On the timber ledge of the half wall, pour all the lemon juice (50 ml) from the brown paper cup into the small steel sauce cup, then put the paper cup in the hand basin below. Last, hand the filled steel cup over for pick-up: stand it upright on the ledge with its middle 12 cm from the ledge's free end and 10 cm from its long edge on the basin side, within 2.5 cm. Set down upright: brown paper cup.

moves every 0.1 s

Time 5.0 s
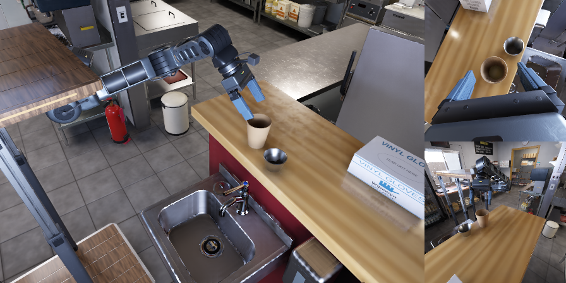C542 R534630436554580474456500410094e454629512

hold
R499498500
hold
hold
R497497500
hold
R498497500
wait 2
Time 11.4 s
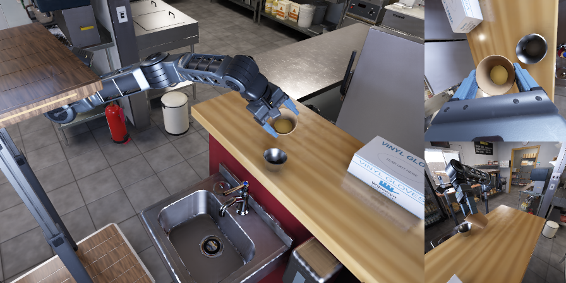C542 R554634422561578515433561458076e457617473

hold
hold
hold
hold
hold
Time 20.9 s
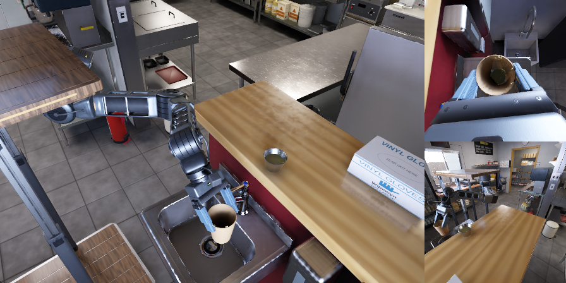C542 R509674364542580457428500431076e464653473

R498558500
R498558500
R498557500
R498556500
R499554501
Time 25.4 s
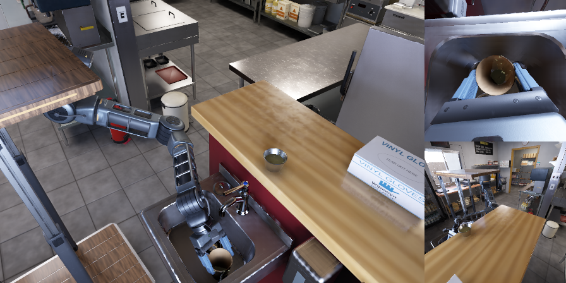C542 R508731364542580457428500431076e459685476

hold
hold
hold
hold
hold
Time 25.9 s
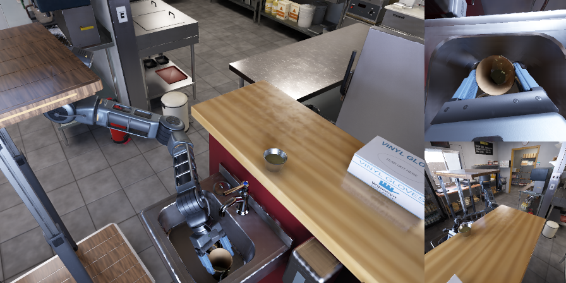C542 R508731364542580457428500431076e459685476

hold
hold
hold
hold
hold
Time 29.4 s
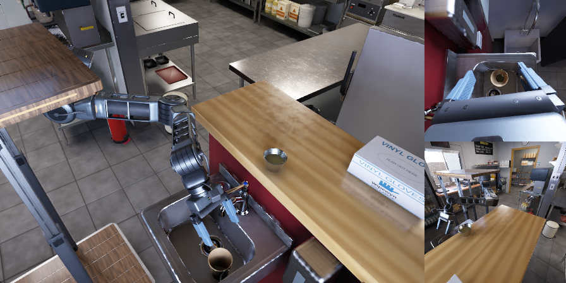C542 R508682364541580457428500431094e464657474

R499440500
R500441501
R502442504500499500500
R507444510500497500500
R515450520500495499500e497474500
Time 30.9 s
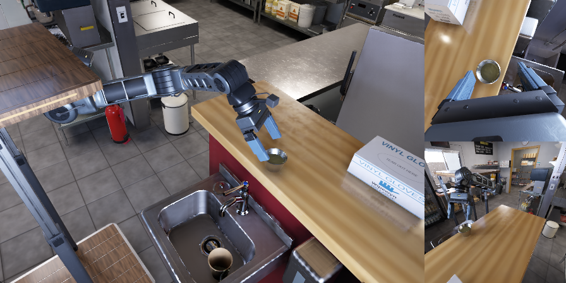C542 R544643406552581473454500411094e461633485

R508505512500497499500
R503502505
hold
hold
hold
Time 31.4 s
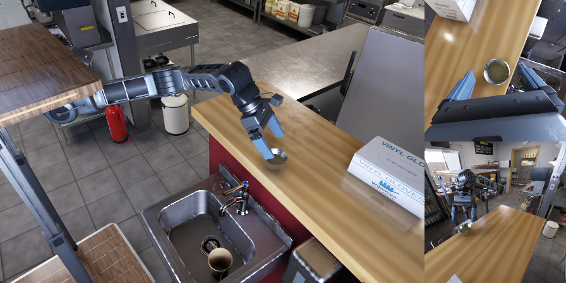C542 R547645410553581475456500410094e461634487

hold
hold
R498498499
hold
R498498499
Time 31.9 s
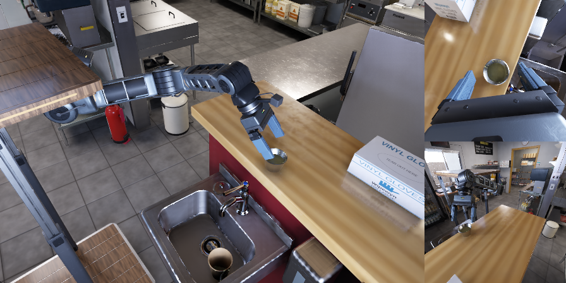C542 R547645409553581475456500410094e461634487

hold
hold
hold
hold
hold
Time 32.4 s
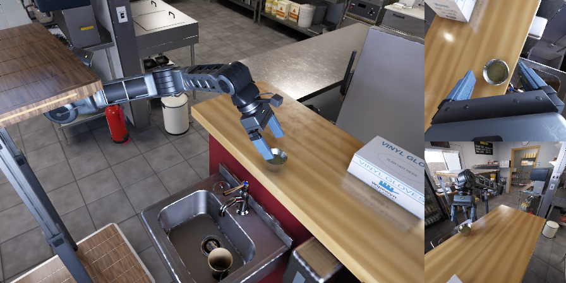C542 R547645409553581475456500410094e461634486

hold
hold
hold
hold
hold
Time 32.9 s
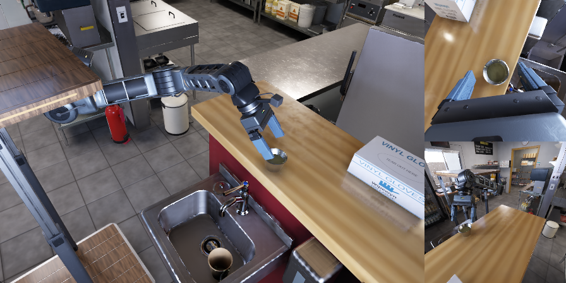C542 R547645409553581475456500410094e461634486

hold
hold
hold
hold
hold
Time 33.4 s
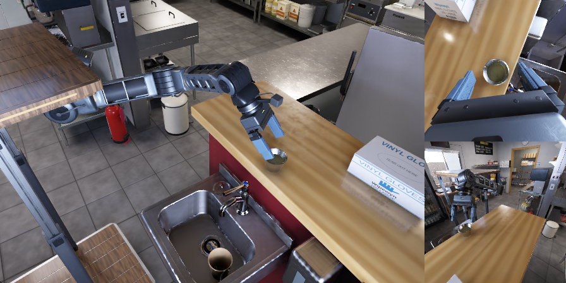C542 R547645409553581475456500410094e461634486

hold
hold
hold
hold
hold
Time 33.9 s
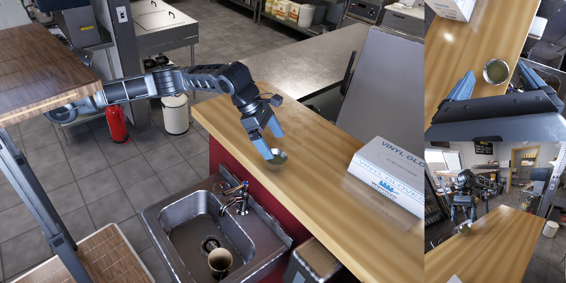C542 R547645409553581475456500410094e461634486

hold
hold
hold
hold
hold
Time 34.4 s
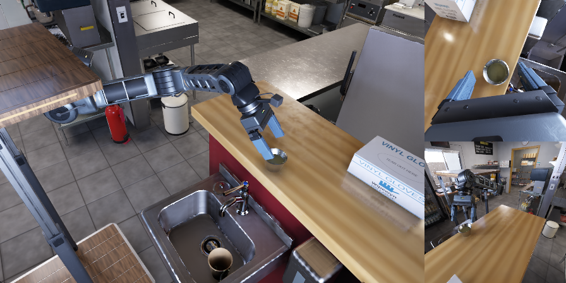C542 R547645409553581475456500410094e461634486

hold
hold
hold
hold
hold
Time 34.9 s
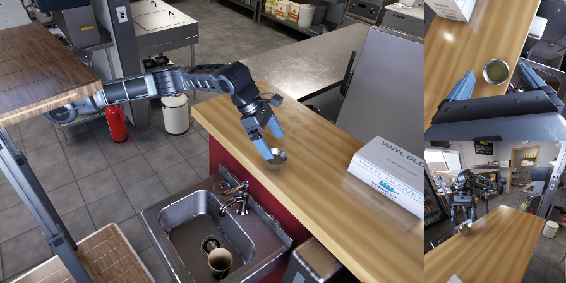C542 R547645409553581475456500410094e461634486

hold
hold
R500502500
R502508499
R504518499
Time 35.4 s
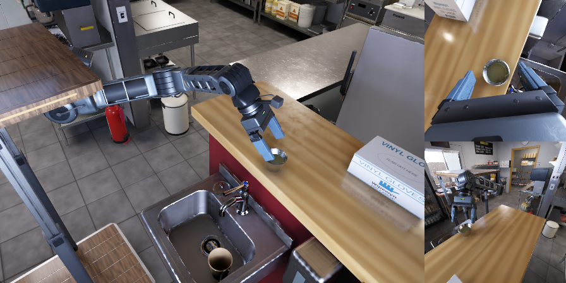C542 R547647409553581475456500410094e462635486

R506525498
R506524498
R504520497
R502514498
R501510499
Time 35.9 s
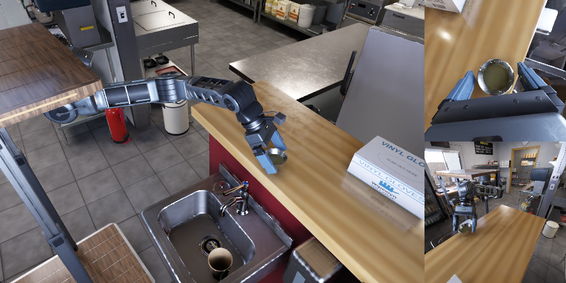C542 R550660408553581475456500410094e463642486

R500503500
R499499499
hold
R498498500500500500497
hold
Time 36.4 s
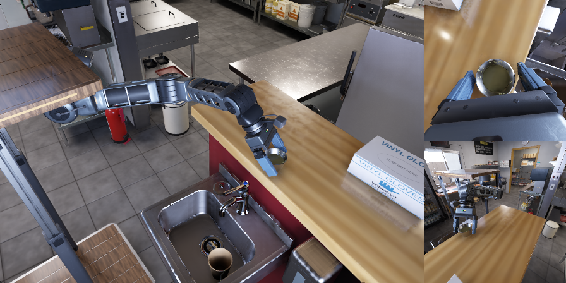C542 R551661408553581475456500410094e463643486

hold
hold
R499498500500500500497
hold
R498497500500500500497
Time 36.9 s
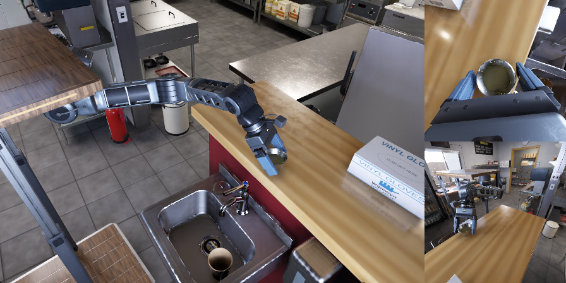C542 R551661408553581475456500410088e463643486

hold
R498498500500500500497
hold
R499498500500500500497
hold
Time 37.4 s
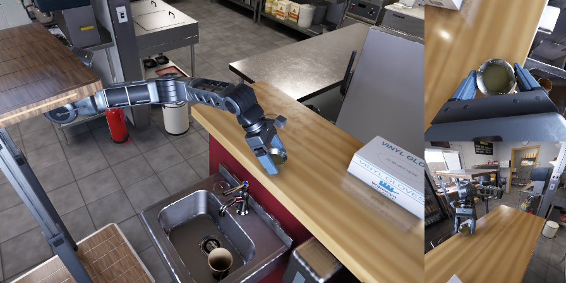C542 R551661408553581475456500410079e463642486

R498498499500500500497
R498498499
R498498500500500499497
hold
R499498500500500500497
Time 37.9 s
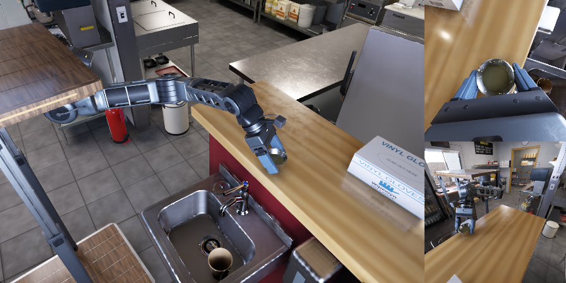C542 R551661408553581475456500410073e463643486

R499498500
hold
hold
hold
hold
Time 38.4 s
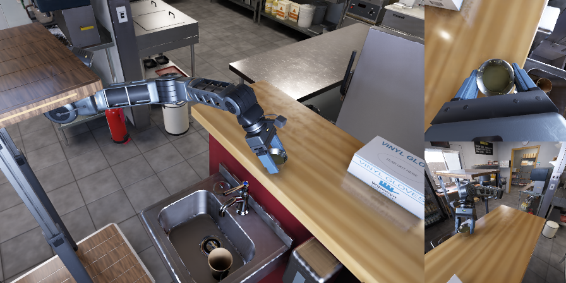C542 R551661408553581475456500410071e463642486

hold
hold
hold
hold
hold
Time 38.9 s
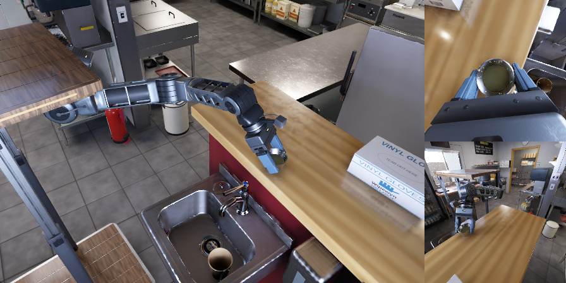C542 R551661408553581475456500410071e463642486

hold
hold
R498495500
R498492502
R496487505500499500500
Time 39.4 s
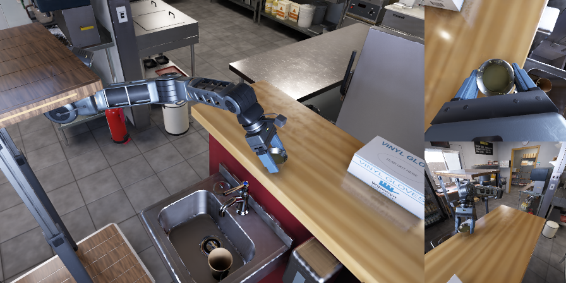C542 R551660408553581475456500410071e463642486

R493485510
R490484518500498500500
R487486526500497500500
R484488532500497500500e495502531
R482490536500497500500
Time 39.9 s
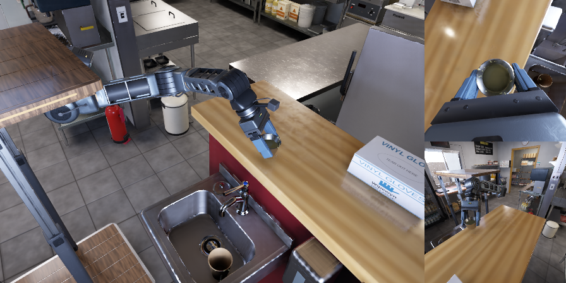C542 R546653419554581477460500408071e461640497

R481493538500497500500
R480495539500496500500
R480496540500496500500
R481497540500496500500
R481498540500496501500
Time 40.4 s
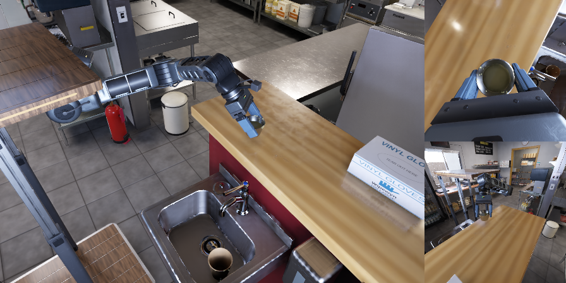C542 R537652440556581480467500406071e455642517

R481499540500496501500
R481499540500496500500e483510533
R481500539500496500500
R481502539500496500500
R481504538500497500500
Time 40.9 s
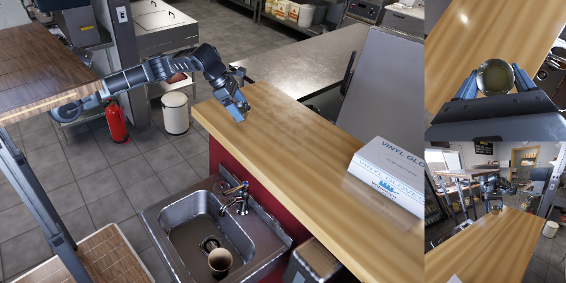C542 R527652462557580484474500404071e445646535

R482506536500497501500
R484507532501497501500
R487509526501497500500
R490510519500498500500
R494509512
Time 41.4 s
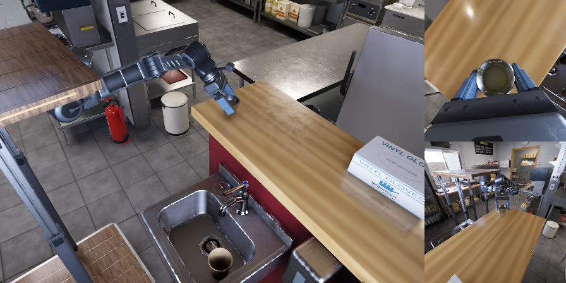C542 R520657478558581487479500402071e435651547

R496507506
R497506502
R498505500
R499502500500499500500
hold
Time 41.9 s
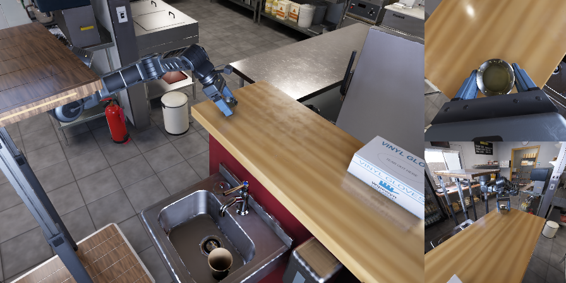C542 R519661480558581488479500402071e434653549

hold
hold
hold
R499498499500500500500
hold
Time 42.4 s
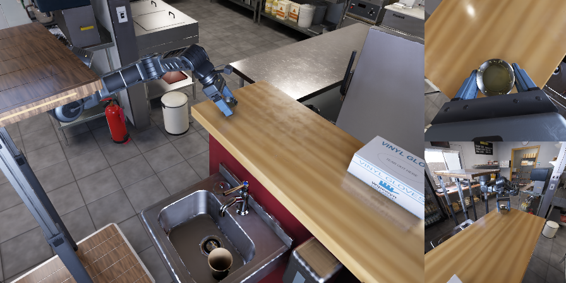C542 R519661480558581488479500402071e434653549

hold
hold
R499498500500500500523
R499499500
hold
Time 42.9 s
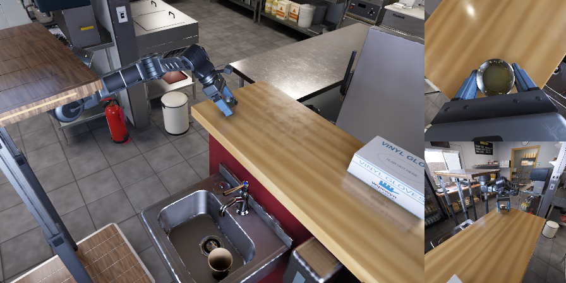C542 R519661480558581488479500402071e434653549

R499496499
R498490499
R496480500
R492472501
R484465502
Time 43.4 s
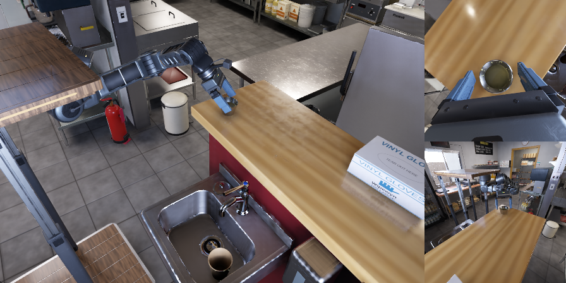C542 R518654480558581488479500402094e433648549

R477463503
R475468504
R477476504
R483484502
R489490501
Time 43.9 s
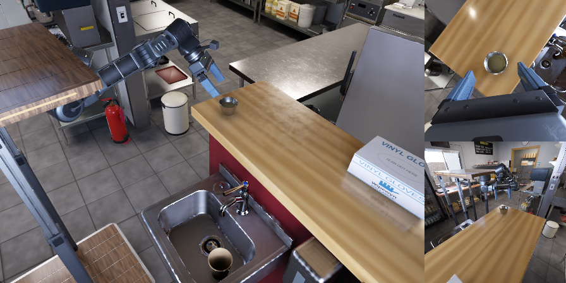C542 R507640482558581488479500402094e429640552

R495494500
hold
hold
R499499499
hold
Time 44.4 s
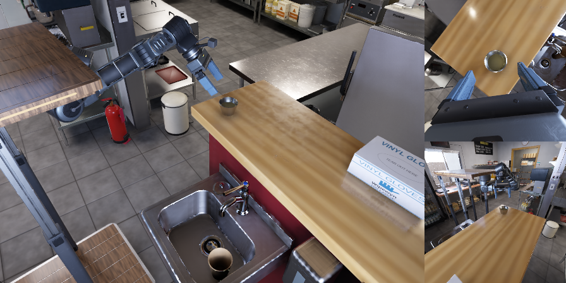C542 R506639482558581488479500402094e429639552

hold
hold
R500499499
hold
hold
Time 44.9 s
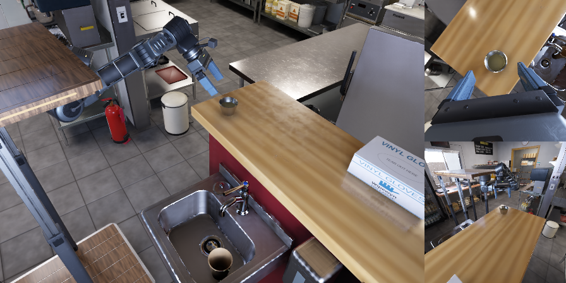C542 R506639482558581488479500402094e429639552

hold
hold
hold
hold
hold
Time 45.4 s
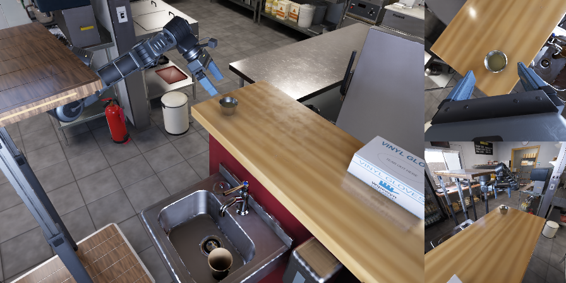C542 R506639482558581488479500402094e429639552

hold
hold
hold
hold
hold
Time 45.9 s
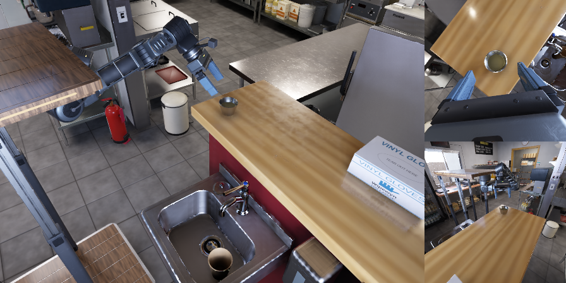C542 R506639482558581488479500402094e429639552

hold
hold
hold
hold
hold
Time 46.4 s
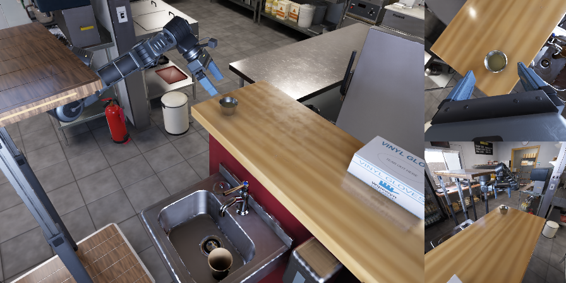C542 R506639482558581488479500402094e429639552

done
